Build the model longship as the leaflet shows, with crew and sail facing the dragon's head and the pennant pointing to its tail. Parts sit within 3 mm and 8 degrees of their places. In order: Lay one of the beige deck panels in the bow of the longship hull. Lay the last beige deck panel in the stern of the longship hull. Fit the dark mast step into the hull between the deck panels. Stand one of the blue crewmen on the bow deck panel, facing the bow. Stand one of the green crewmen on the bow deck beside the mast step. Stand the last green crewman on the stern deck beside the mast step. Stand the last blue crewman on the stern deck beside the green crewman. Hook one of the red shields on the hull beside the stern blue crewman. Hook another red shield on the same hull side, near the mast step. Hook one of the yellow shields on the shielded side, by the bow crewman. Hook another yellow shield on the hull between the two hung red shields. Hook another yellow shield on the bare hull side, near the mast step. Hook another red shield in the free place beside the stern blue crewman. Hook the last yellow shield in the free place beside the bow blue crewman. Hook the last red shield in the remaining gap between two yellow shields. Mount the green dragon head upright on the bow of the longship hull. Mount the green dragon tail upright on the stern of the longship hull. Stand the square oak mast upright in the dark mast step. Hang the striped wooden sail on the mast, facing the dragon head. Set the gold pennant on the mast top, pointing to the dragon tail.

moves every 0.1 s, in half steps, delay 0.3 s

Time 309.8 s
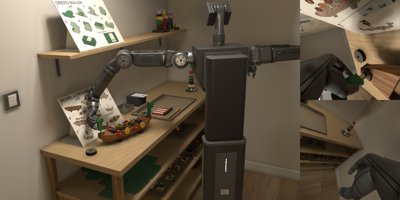C518 R670618740501600500470500596021t513516605i513562605m505537562r492534555l482533550e720567656 L422652621567555450571471564010t513476604i513446605m505462554r492465548l482465543e461565652

hold
hold
hold
L501506498
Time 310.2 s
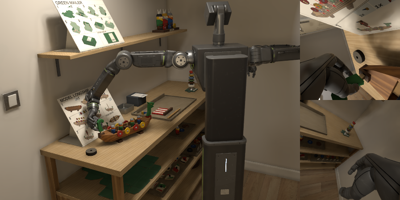C518 R670618740501600500470500596021t513516605i513562605m505537562r492534555l482533550e720567656 L422654621567555450571471564010t513476604i513446605m505462554r492465548l482465543e461567652

L501512498
L501516498
L501512498
L501506498
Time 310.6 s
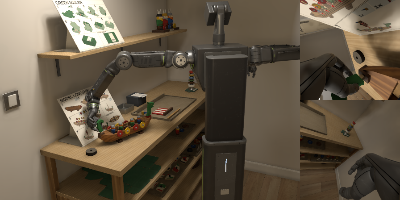C518 R670618740501600500470500596021t513516605i513562605m505537562r492534555l482533550e720567656 L422655621567555450571471564010t513476604i513446605m505462554r492465548l482465543e461568652

hold
hold
Ri500501500
Rt500497500i500505501m500499504
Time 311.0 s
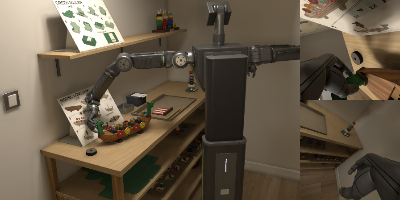C518 R670618740501600500470500596021t513516605i513562605m505537562r492534555l482533550e720567656 L422657621567555450571471564010t513476604i513446605m505462554r492465548l482465543e461570651

Rt500489501i502513501m499503519
Rt500481500i504520500m499523536
Rt500478499i505519499m500544537
Rt500484498i505513498m501546522
Rm501529505
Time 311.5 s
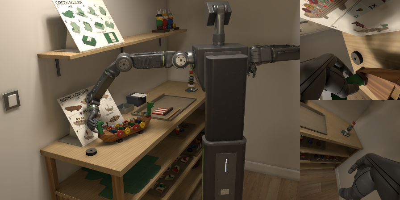C518 R670618740501600500470500596033t513509605i514572606m505537575r492534555l482533550e720567656 L422657621567555450571471563010t513476604i513446605m505462554r492465548l482465543e461570651

Rm501514499
Rm500506500
R500502500t500502501i500496501m500496500 Lt500494499i501506498r500499500
R498512511t500508501i500490501m500488500 Lt500498500i500502500r500499500
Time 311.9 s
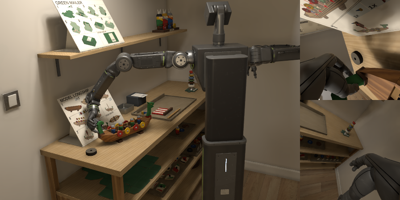C518 R670618740501600500470500596081t513490603i519589604m505585605r492534555l482533550e720567656 L422657621567555450571471563010t513476604i513446605m505462554r492465548l482465543e461570651

R493528524t500511501i500487500m500488500 Lt500501500i500499500r500501500
R487548544t500511501i500489500m500488500 Lt500501500i500498500r500501500
R483564561i500489500m500488500 Lt500502500i500498500
R477580576t500504499i500488500m500488500 Lt500502500i500498500
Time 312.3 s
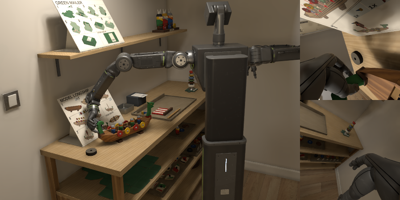C518 R669619741500600500470500596074t513493604i519581606m505580605r492534555l482533550e720568659 L422657621567555450571471563011t513477605i513446605m505462554r492464548l482465543e461570651

R475592587t500504498i500489500m500488500 Lt500505500i500494500m500500501r500500501l500500501
R471600594t500507499i500488500m500488500 Li500494500m500501504r500500503l500501503
R469602595t500510500i500495500m500495500 L500498500m500501506r500501503l500501502
R472596592t500512500i500494500m500495500 L491490506m500501506r500501505l500501505
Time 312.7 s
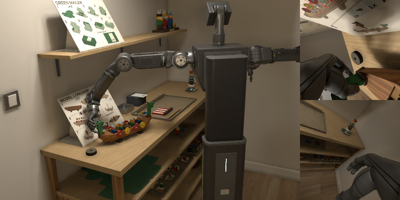C518 R666630752500600499470501596049t513504605i519566605m505565605r492534555l482533550e718576673 L422657621567555450571471563014t513480605i513443605m505462554r492465548l482465543e461570651

R474588584t500512500 L481478514m500500504
R478578572i500499500m500499500 L477454516r500500503
R480566561t500504499i500496499m500496499r500500499l500500499e456536557 L483430518502502497500m500500501
R486554549502502501500t500501500i500499500m500499500r500501500l501500500 L512414532508508488500m500500501r500500501l501500501
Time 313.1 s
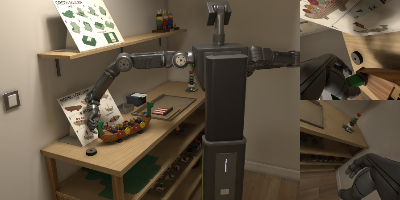C518 R661647768500600499470501595028t513516605i519557606m505556605r492534555l482533550e710586689 L421656622567555450572471563020t513483605i513438605m505464560r492466553l482467548e461570652

R490540539t500501500i500499500r500501500 L545414555514518476500r500500501e514394519
R496524524t500506499i500498499m500498499r500500499l500500499 L577446583520528463500e517406518
Rt500501500i501500500m500501500r500499500l499500500 L597482602526534455500e515434513
Rt500503500i500498500m500499500l500500499 L606510615531540451500e511460505
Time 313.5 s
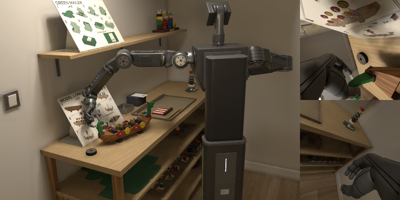C518 R657659779500600499471501596019t513521604i520554605m505553605r492534555l482533550e703592698 L420644626568554449572467561020t513483605i513438605m505463562r492466555l482467550e462558653

Rt500500501i500501501m500501501r500500501l500500501 L609522617533542452500
Ri500501500 L610522620533542455500
Rm500501500 L610520623536544457500
L610512623539544461500
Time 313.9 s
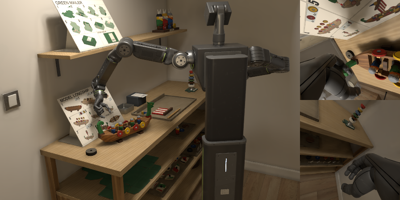C518 R657661781500600499471501596016t513525604i520553605m505553605r492533555l482533549e702593699 L436641644568544442571441538020t513483605i513438605m505463562r492466555l482467550e464548655

L611506626540546462500
L611496626542548466500
L610490627546548468500
L606478625548550472500
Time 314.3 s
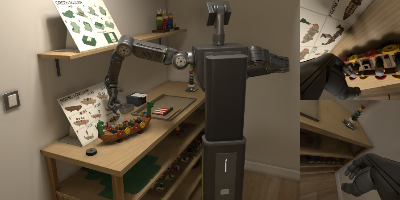C518 R657661781500600500471500596017t513525605i520554605m505554605r492534556l482533550e702593699 L454644665562541433559420506020t513483605i513438605m505463562r492466555l482467550e464548654

L606470625551550474500
L602458624555552479500
L598450622560552483500
L595436620565552486500
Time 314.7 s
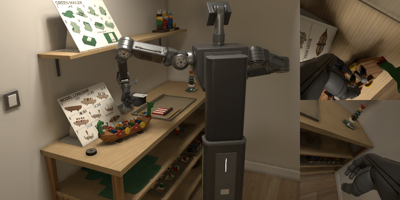C518 R657661781500600500471500596017t513525605i520554605m505554605r492534556l482533550e702593699 L472642686548549428540414468020t513483605i513438605m505463562r492466555l482467550e463551653

L591426615569552491500
L586416609574554497500
L578410599577552504500
L567408584576548508500
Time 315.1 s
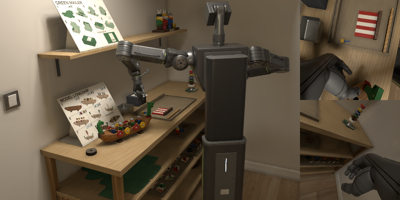C518 R657661781500600500471500596017t513525605i520554605m505554605r492534556l482533550e702593699 L488634708532570436516429431020t513483605i513438605m505463562r492466555l482467550e462555653

L557416570574542512500
L543436551568534514500
L532460534559526516500
L523492520544518513500
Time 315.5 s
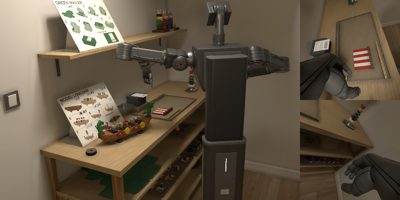C518 R657661781500600500471500596017t513525605i520554605m505554605r492534556l482533550e702593699 L500620726513593465492466406020t513483605i513438605m505463562r492466555l482467550e462555651

L514518512530512509500
L507524504
hold
hold
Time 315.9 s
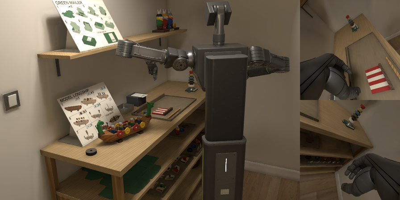C518 R657661781500600500471500596017t513525605i520554605m505554605r492534556l482533550e702593699 L505614733501600496479496402020t513483605i513438605m505463562r492466555l482467550e463551649

hold
hold
hold
hold
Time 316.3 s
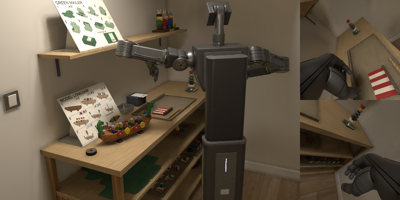C518 R657661781500600500471500596017t513525605i520554605m505554605r492534556l482533550e702593699 L505617734500600500477500403020t513483605i513438605m505463562r492466555l482467550e463552649

B497502506
B492504516
B486507529
B480510541
B474512551
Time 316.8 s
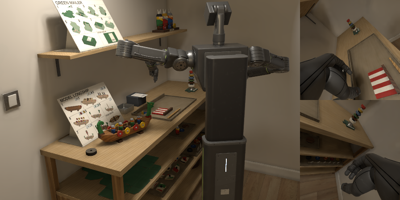C518 R654662782500600499469501595017t513525605i520554605m505554605r492534556l482533550e700593700 L503617731500600500479500402020t513483605i513438605m505463562r492466555l482467550e462552645

B470514560
B466516567
B463517573
B461517578
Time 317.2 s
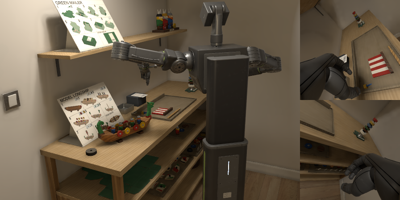C518 R628661778500600500456500590017t513525605i520554605m505554605r492534556l482533550e686593704 L486617707500600500493500400020t513483605i513438605m505463562r492466555l482467550e458551616

B460517581
B459518581
B460518578
B462517575
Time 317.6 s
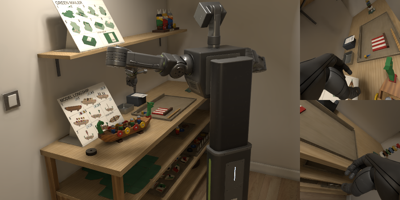C518 R589661766500600500437500578017t513525605i520554605m505554605r492534556l482533550e663593707 L467617665500600500515500401020t513483605i513438605m505463562r492466555l482467550e460551571

B465516570
B468515563
B473513554
B478510545
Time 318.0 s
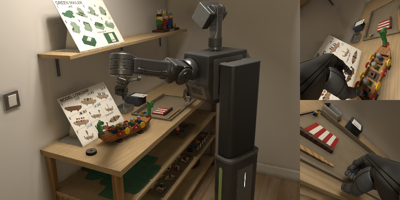C518 R555661746500600500422500562017t513525605i520554605m505554605r492534556l482533550e639593705 L457617620500600500537500407020t513483605i513438605m505463562r492466555l482467550e472552527

B484508534
B489505522
B495502510
hold
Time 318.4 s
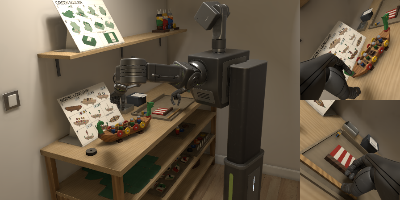C518 R536661730500600500414500551017t513525605i520554605m505554605r492534556l482533550e625593701 L457617592500600500549500413020t513483605i513438605m505463562r492466555l482467550e483552502

hold
hold
hold
hold
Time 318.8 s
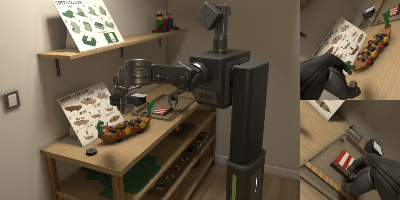C518 R534661728500600500413500549017t513525605i520554605m505554605r492534556l482533550e623593700 L457617589500600500551500414020t513483605i513438605m505463562r492466555l482467550e485552499

hold
hold
hold
R502518501
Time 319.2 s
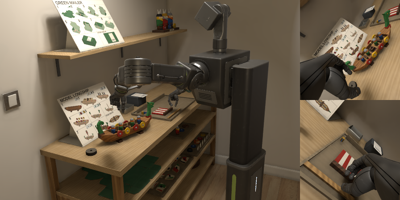C518 R534661728500600500413500549017t513525605i520554605m505554605r492534556l482533550e624593700 L457617589500600500551500414020t513483605i513438605m505463562r492466555l482467550e486552499

R503534502
R504546501
R504542501
R503528499
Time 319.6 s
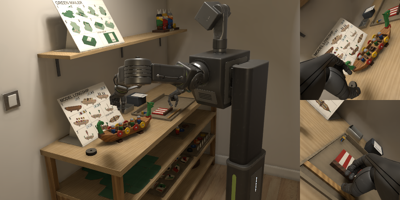C518 R534664728500600500413500549017t513525605i520554605m505554605r492534556l482533550e623594700 L457617589500600500551500414020t513483605i513438605m505463562r492466555l482467550e485552499

hold
hold
R503498499502498501500
hold
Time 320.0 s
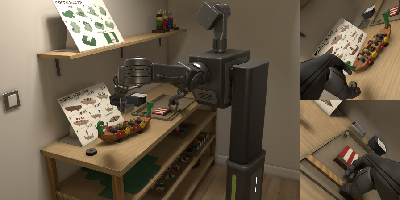C518 R534670728500600499413500549017t513525605i520554605m505554605r492534556l482533550e622597699 L457617589500600500551500414020t513483605i513438605m505463562r492466555l482467550e485552499

hold
R503512499
R503526499
R503534499
